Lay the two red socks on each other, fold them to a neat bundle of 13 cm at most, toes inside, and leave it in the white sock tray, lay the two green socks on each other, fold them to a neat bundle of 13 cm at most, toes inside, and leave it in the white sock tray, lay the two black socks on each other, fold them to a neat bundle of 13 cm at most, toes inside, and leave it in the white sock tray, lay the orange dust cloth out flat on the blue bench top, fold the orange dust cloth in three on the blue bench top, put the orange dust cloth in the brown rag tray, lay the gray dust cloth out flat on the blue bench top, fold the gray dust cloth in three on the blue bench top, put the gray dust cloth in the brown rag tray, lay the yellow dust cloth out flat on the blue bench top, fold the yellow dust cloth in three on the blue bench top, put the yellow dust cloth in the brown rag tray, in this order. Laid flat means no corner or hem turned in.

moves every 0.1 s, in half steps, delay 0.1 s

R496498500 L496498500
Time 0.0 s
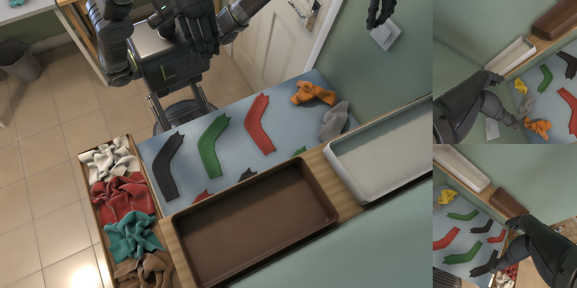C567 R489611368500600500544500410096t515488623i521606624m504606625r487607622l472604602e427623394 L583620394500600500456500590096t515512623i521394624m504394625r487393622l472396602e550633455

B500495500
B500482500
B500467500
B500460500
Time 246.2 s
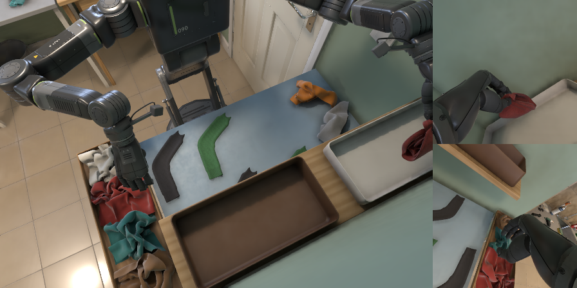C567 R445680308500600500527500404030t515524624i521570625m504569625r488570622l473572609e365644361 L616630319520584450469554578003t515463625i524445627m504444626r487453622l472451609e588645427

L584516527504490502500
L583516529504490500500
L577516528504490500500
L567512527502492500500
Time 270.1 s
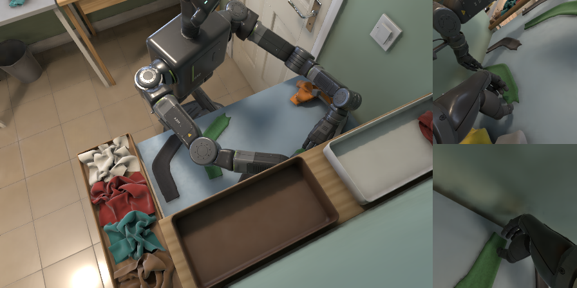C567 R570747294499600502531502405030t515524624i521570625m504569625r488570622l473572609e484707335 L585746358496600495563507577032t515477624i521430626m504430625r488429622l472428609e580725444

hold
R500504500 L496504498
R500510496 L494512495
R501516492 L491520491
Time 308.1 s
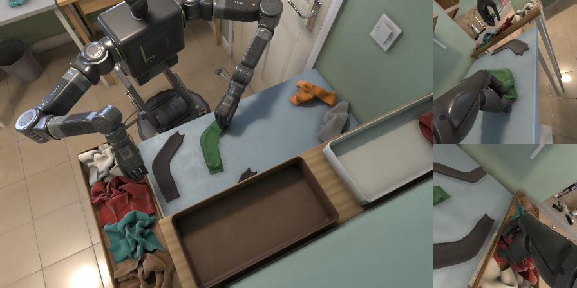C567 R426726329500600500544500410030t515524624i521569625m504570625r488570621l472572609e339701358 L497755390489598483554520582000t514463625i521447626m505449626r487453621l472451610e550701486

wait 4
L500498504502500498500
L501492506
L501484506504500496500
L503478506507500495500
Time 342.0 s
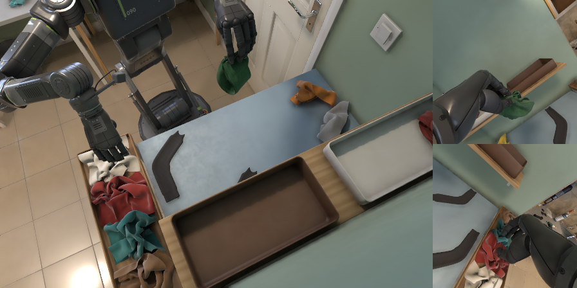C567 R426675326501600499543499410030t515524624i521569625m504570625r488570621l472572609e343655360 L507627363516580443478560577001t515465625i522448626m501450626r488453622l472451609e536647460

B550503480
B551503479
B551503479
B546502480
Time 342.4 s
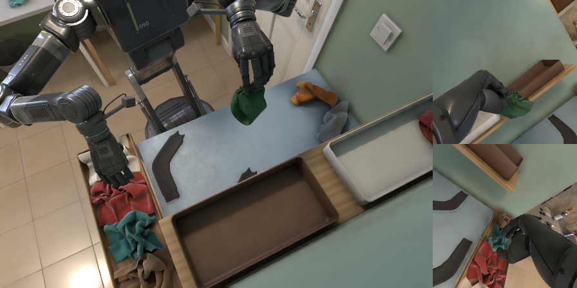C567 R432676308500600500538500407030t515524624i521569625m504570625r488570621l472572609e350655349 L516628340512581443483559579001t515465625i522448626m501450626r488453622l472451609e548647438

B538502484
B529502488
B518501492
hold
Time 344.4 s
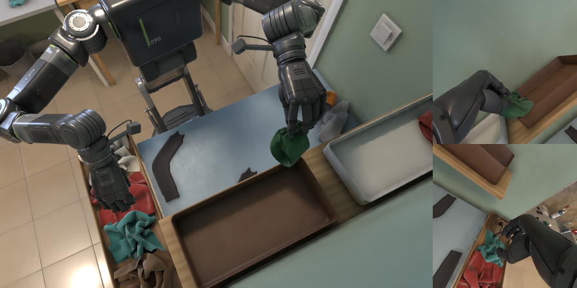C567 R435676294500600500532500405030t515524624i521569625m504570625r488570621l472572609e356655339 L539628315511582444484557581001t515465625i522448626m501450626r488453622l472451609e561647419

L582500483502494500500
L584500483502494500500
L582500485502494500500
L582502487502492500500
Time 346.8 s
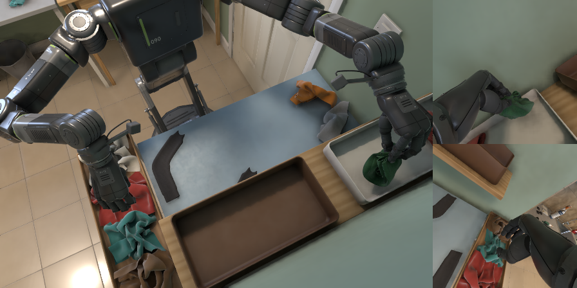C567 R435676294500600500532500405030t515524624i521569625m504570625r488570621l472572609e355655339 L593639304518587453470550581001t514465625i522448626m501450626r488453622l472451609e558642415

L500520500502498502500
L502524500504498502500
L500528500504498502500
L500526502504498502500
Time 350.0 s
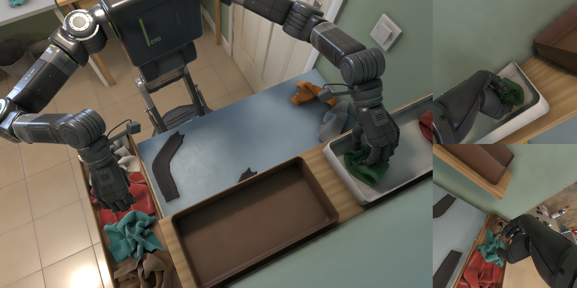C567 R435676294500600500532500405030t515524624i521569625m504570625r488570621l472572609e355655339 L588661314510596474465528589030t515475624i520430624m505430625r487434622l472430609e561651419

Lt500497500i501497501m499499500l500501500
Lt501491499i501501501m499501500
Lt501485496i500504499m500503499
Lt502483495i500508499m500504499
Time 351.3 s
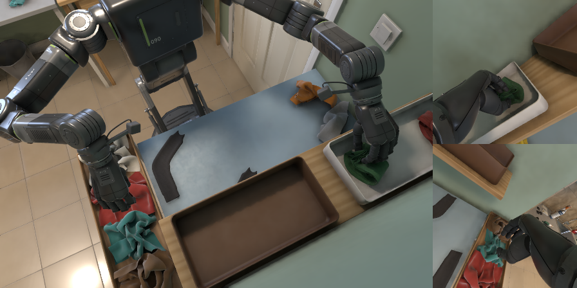C567 R435676294500600500532500405030t515524624i521569625m504570625r488570621l472572609e355655339 L588660314510596474465528589016t515465623i521433625m504434625r487437622l472435609e561651420

L498474504e498482496
L497470506e500476498
L497468508r500501500l500501500
L497464510
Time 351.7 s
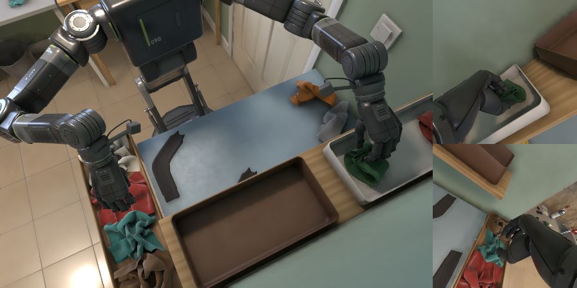C567 R435676294500600500532500405030t515524624i521569625m504570625r488570621l472572609e355655339 L588656314510596474465528589017t515466624i521433625m504435625r487438622l473436609e561648420

L493462513500498500500t500505500i500502500r500497500l500496500
L486456521498494500500t500507500i500500501m500498500r500494500l500493500
L481454530498492500500l500494500
L478454534496490498500i500499500
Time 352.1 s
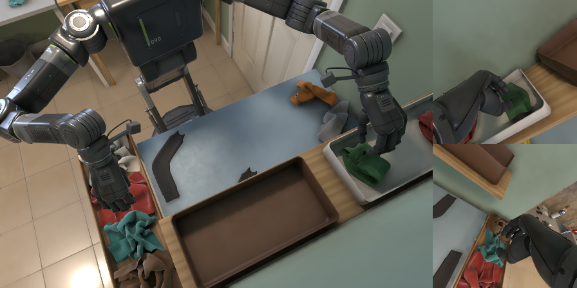C567 R435676294500600500532500405030t515524624i521569625m504570625r488570621l472572609e355655339 L586649316511596474464528589021t515470624i521434625m504435625r487436622l473433609e562645420

L478458534496492498500
L483466528498492500500
L488476521
L493486511500498500500
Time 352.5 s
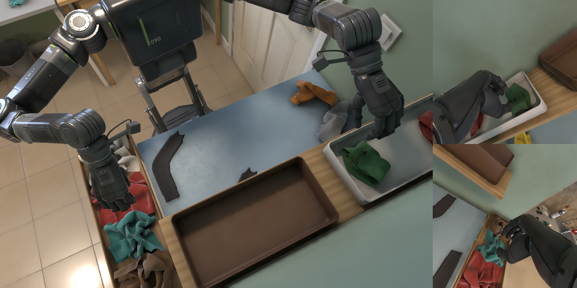C567 R435676294500600500532500405030t515524624i521569625m504570625r488570621l472572609e355655339 L582641322513595472459531586025t515473624i521433625m504433625r487432622l473430609e564643424

hold
hold
hold
L482498516502496502500t500505500i500496500m500496500r500496500l500496500
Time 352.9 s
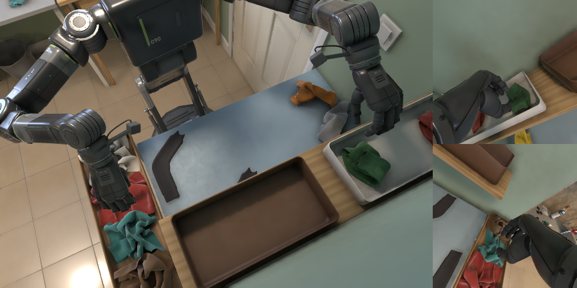C567 R435676294500600500532500405030t515524624i521569625m504570625r488570621l472572609e356655339 L581640323514595472458531585025t515473624i521433625m504433625r487432622l473430609e564642425

L461500530504490502500t500506500i500495500m500495500r500495500l500495500
L437504542508484503500
L424508548510480505500
L421512546509478507500
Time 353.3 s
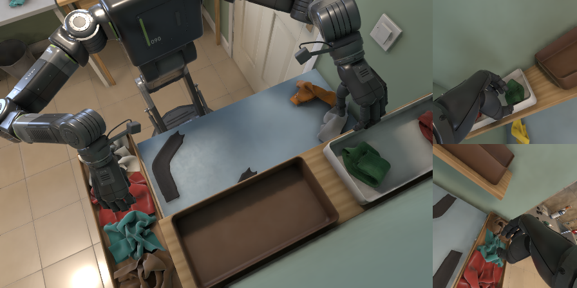C567 R435676294500600500532500405030t515524624i521569625m504570625r488570621l472572609e355655339 L571641330514596477449527582035t515479624i521428625m504428625r487428622l473426609e566643426

L423516540509478507500
L426526532509478507500e492496485
L429534527507478507500
L431550521508478505500
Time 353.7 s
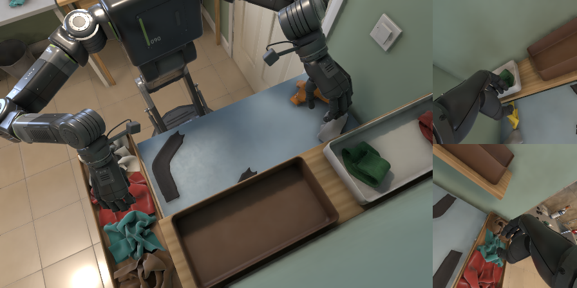C567 R435676294500600500532500405030t515524624i521569625m504570625r488570621l472572609e356655339 L558645336513598484438521575036t515479624i521428625m504428625r487427622l473425609e565643425

L436566517508478505500
L440576512505478507500
L447582508505480507500e486528480
L456582501506484505500e488514483
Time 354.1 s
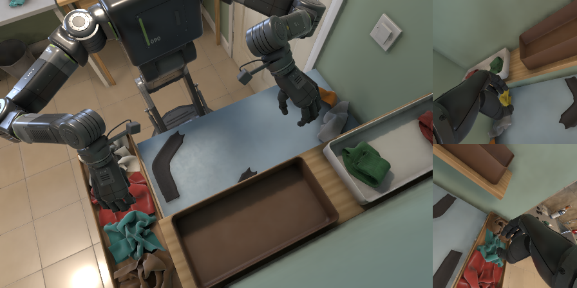C567 R435676294500600500532500405030t515524624i521569625m504570625r488570621l472572609e355655339 L545658339511599489426516566036t515479624i521428625m504428625r487427622l473425609e562648420

L464580496506488505500e488522485
L472578495505490507500e486534482
L478570496503492506500e487532487
L486558497502494504500e491530493
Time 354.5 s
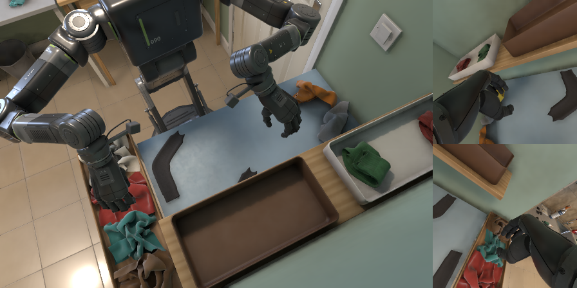C567 R435676294500600500532500405030t515524624i521569625m504570625r488570621l472572609e356655338 L537676338508599494420510559036t515479624i521428625m504428625r487427622l473425609e559655417

L490540497
L496522500
L498510504502500502500
hold
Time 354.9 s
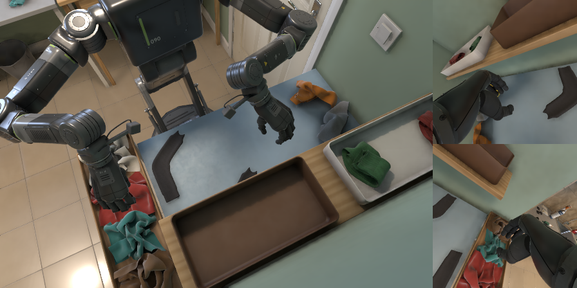C567 R435676294500600500532500405030t515524624i521569625m504570625r488570621l472572609e356655339 L536682337507600494419509558036t515479624i521428625m504428625r487427622l473425609e558658416

L502498504500500500500
L502498502
hold
R502500504 L500500502
R502508504e502512498 L500506502e494524495
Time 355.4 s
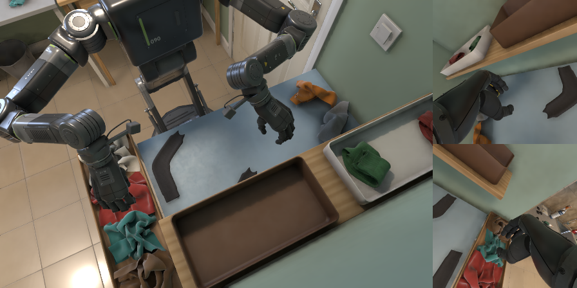C567 R435676294500600500532500405030t515524624i521569625m504570625r488570621l472572609e355655339 L536682337507600495419509558036t515479624i521428625m504428625r487427622l473425609e558658416

R500520504e502526498 L502520504e490548495
R500532502e502538498 L502534504e490568495
R502540502e502544498 L500542502e491572493
R502552502e500552498 L500554502e489580493
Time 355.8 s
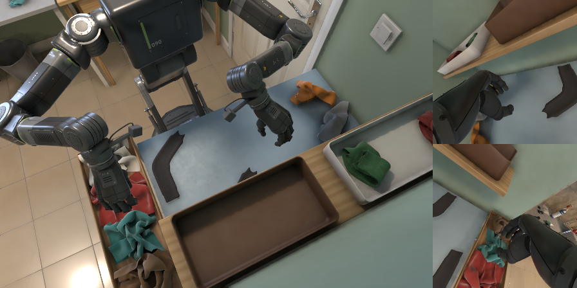C567 R435683294500600500532500405030t515524624i521569625m504570625r488570621l472572609e356661338 L536689337507600495419509558036t515479624i521428625m504428625r487427622l473425609e556669415

R502554502e500554498 L502556502e490580495
R502550502e500550498 L502550502500500500500e493572493
R502548504e500550496 L502548502e495568493
R500544504e500550496 L502546504e495566491
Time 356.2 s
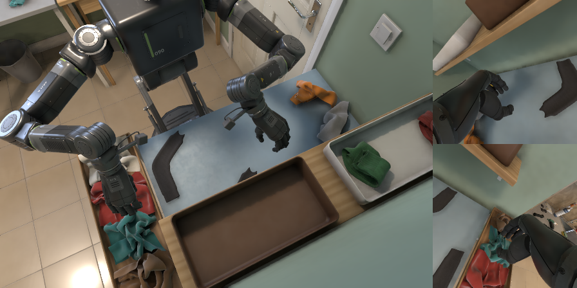C567 R435694294500600500532500405030t515524624i521569625m504570625r488570621l472572609e355671338 L536700337507600495419509558036t515479624i521428625m504428625r487427622l473425609e555684414

R500546502e500552496 L502548504e495566491
R500542502502500500500e503548494 L500544502e495562489
R502544502e503546494 L500542502e497558490
R502544502e501546494 L502544502e503550492
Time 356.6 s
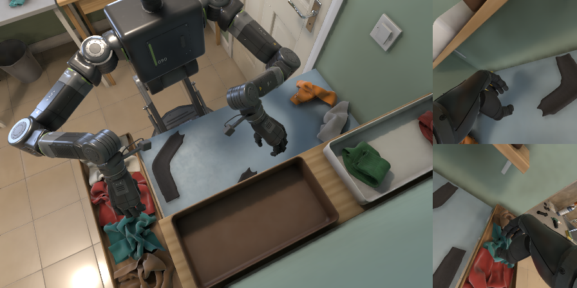C567 R435703294500600501532501405030t515524624i521569625m504570625r488570621l472572609e356681337 L536709337507600495419509558036t515479624i521428625m504428625r487427622l473425609e554697412

R500542502e501548494 L502542502e509542493
R500540502e501548494 L502542502e513536493
R502540504e501548494 L500542502e515532494
R502540502e501546492 L502542502e517528494
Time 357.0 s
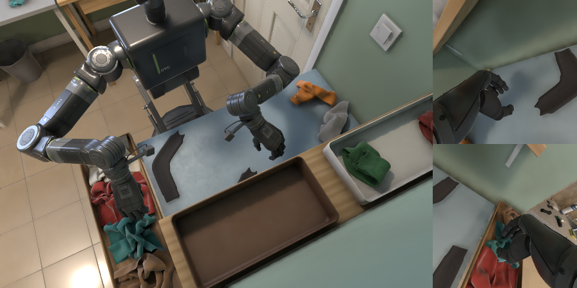C567 R435712293500600501532501405030t515524624i521569625m504570625r488570621l472572609e356691336 L536718337507600495419509558036t515479624i521428625m504428625r487427622l473425609e556705411

R502542502e501548492 L502542504e519528492
R500546502e501552492 L502546504e521530492
R500544504e501552492 L500544504e519528490
R500540504e501552492 L500540502e519524490
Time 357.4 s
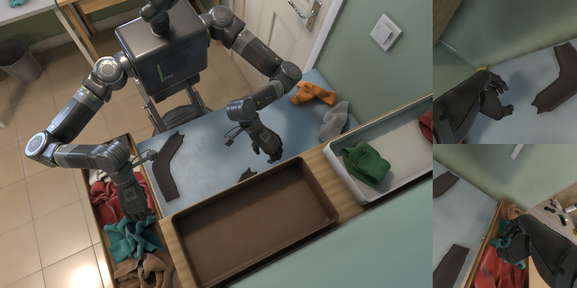C567 R435720293500600500532500405030t515524624i521569625m504570625r488570621l472572609e356698335 L536726337507600495419509558036t515479624i521428625m504428625r487427622l473425609e559709410

R500530504e503546490 L500530502e517522488
R500520504498500500500e503540488 L500520504e515518488
Re503524492 Le511508493
L500498504
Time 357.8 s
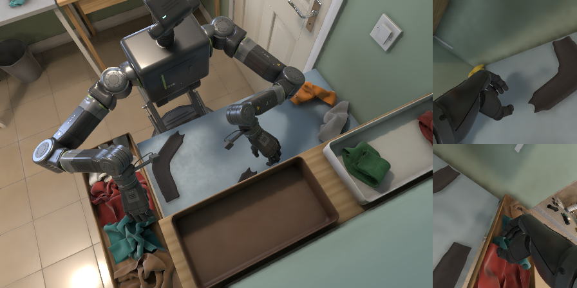C567 R435726294500600500532500405030t515524624i521569625m504570625r488570621l472572609e356708333 L536732337507600495419509558036t515479624i521428625m504428625r487427622l473425609e563714408

hold
hold
L502502502
R502500502
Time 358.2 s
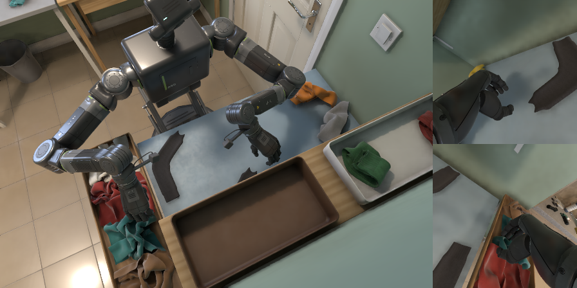C567 R435726294500600500532500405030t515524624i521569625m504570625r488570621l472572609e356709333 L536732338507600495419509558036t515479624i521428625m504428625r487427622l473425609e564714408

R506500503
R524500501500498500500 L500500502e502494500
R547500495 L500502500e504488500
R572504488500496500500 L498504498e502486500
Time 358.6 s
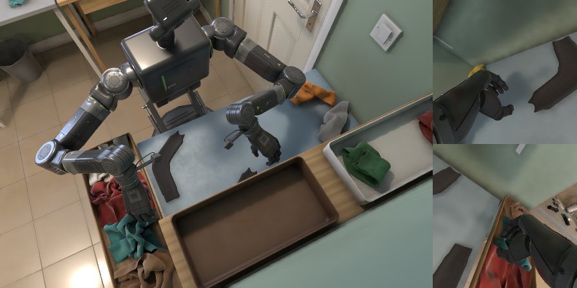C567 R439726293500600500533500406030t515524624i521569625m504570625r488570621l472572609e360710330 L536732337507600495419509558036t515479624i521428625m504428625r487427622l473425609e564713408

R588508483500494502500 L498508496502500502500e500488498
R594510484500494500500 L496508496e500488498
R596512484500494500500 L494508497e500488496
R594512484 L492508497500500502500e498490496
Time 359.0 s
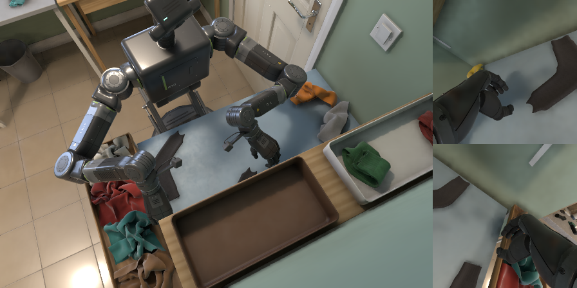C567 R455728290500600501536501407030t515524624i521569625m504570625r488570621l472572609e373712324 L535734336506600496419508558036t515479624i521428625m504428625r487427622l473425609e564711408

R592516484498494500500 L492512497e498492496
R592522484498494500500 L492514495e498492496
R590528486500494500500 L490516497502500502500e496492496
R590530486500494500500 L488518495e495492493
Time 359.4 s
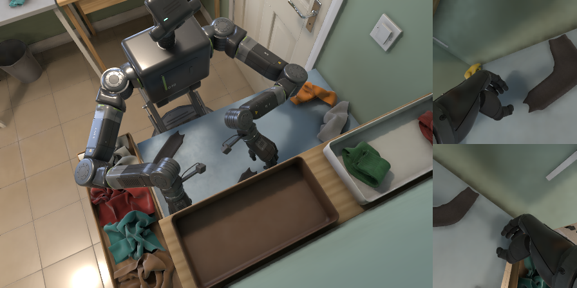C567 R476733286499600501540501408030t515524624i521569625m504570625r488570621l472572609e394715319 L533737335505600496419506558036t515479624i521428625m504428625r487427622l473425609e564708407

R590532484498494498500 L487520495e495494493
R590536482498494498500 L487522495e497496494
R588534481498494498500 L488520495e497496494
R589528479 L488518495500500502500e495494493
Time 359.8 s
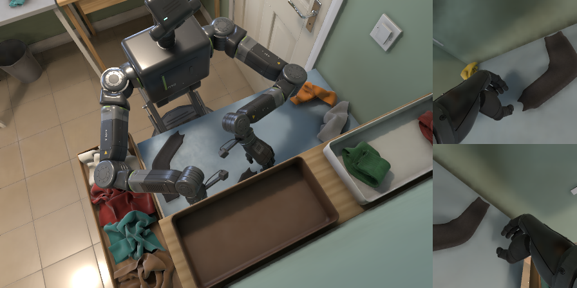C567 R491739282500600501544501410030t515524624i521569625m504570625r488570621l472572609e405716319 L531741333505600497419506558036t515479624i521428625m504428625r487427622l473425609e563707406

R591524478 L488516497502500502500e495494493
R591520476 L488516497
R589520475 L490516497
R583516477 L490514495500500502500
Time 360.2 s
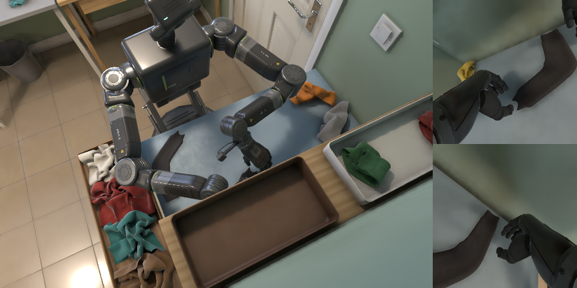C567 R512745277499600501545501411030t515524624i521569625m504570625r488570621l472572609e427715322 L529745332504600497419504558036t515479624i521428625m504428625r487427622l473425609e562707404

R573514480e582470525 L492510497
R556508482e570468522 L492508497
R540502486 L494504499
R519500492 L496502500502500500500
